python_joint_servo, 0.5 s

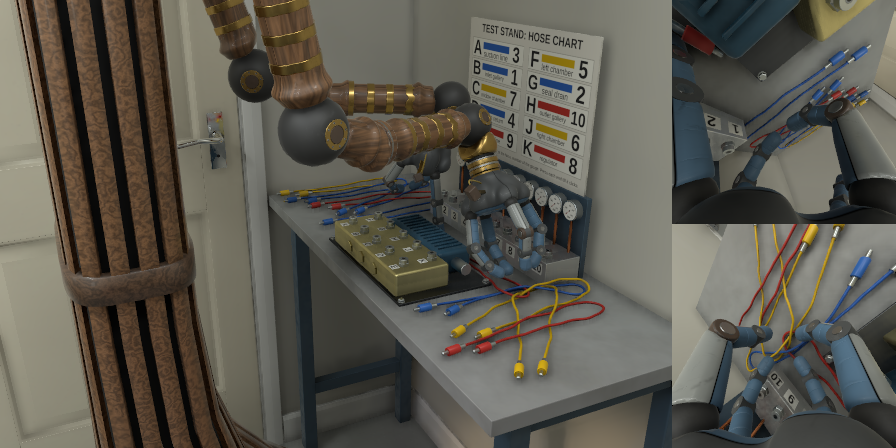R joints 2 6 -24 81 -29 -95 -63, 567 -228 905, 6 -53 -85, 12 85 -52, 52, tips 0 -36 179, 36 0 179, 0 36 179, -36 0 179. L joints -10 11 -13 76 -25 -104 29, 562 200 921, -9 52 -85, -99 -16 0, 18, tips 0 19 163, 144 0 159, 0 -19 163, -146 0 158. Torso joints 678. Camera -202 -1204 1485, 35 86 -38, 92 -39 -3
right.servo_j([0.038, 0.105, -0.419, 1.409, -0.498, -1.651, -1.098])
right.gripper.move(0.052)
right.move_thumb(0.000, -0.036, 0.179)
right.move_index(0.036, 0.000, 0.179)
right.move_middle(0.000, 0.036, 0.179)
right.move_ring(-0.036, 0.000, 0.179)
left.servo_j([-0.180, 0.200, -0.222, 1.325, -0.436, -1.812, 0.513])
left.gripper.move(0.018)
left.move_thumb(0.000, 0.019, 0.163)
left.move_index(0.144, 0.000, 0.159)
left.move_middle(0.000, -0.019, 0.163)
left.move_ring(-0.146, 0.000, 0.158)
torso.move(0.678)

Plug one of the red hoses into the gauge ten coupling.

right.servo_j([0.040, 0.106, -0.416, 1.367, -0.498, -1.612, -1.082])
right.gripper.move(0.053)
right.move_thumb(0.000, -0.036, 0.178)
left.move_index(0.147, 0.000, 0.157)
